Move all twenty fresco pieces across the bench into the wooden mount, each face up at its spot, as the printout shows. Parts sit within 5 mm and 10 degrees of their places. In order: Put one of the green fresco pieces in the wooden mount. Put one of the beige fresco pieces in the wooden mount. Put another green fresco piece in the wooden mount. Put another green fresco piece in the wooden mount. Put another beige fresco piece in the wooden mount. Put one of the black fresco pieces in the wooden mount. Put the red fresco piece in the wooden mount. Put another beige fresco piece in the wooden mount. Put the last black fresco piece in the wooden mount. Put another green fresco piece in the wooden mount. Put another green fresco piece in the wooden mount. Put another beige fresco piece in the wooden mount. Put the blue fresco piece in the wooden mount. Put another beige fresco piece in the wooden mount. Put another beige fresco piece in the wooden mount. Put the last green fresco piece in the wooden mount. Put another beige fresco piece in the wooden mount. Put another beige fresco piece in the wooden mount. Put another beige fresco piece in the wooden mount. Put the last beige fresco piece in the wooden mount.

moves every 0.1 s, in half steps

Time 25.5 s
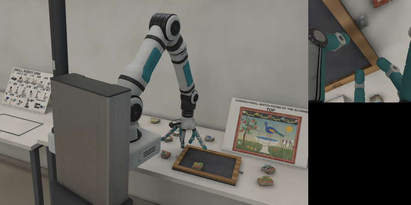C519 R550666572500600499527501596059t500463647i610465632m522530647r478530647l390465632e513519526

R477502546500434502500
R480502548502432500500
R478500548502432500500
R477500546502432502500
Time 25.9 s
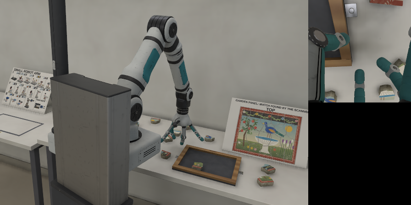C519 R545666583500600499476501597059t500463647i610465632m522530647r478530647l390465632e511522532

R477500546502432502500
R477502546502432500500
R480502548502432500500
R480500548502432500500
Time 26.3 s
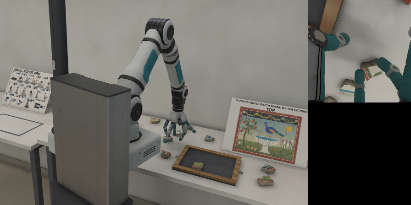C519 R540667594500600499431500572059t500463647i610465632m522530647r478530647l390465632e509525537

R477500546500432500500
R477500546500432500500
R479502544502434500500
R483500539502436502500
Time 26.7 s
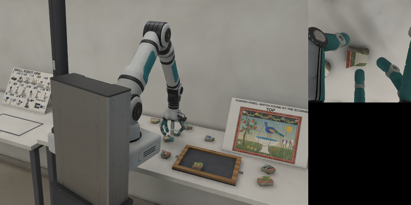C519 R535668604500600499404500530059t500463647i610465632m522530647r478530647l390465632e506528542

R484500533502438502500
R486500529502446500500
R488498525502456500500
R489498519500468500500
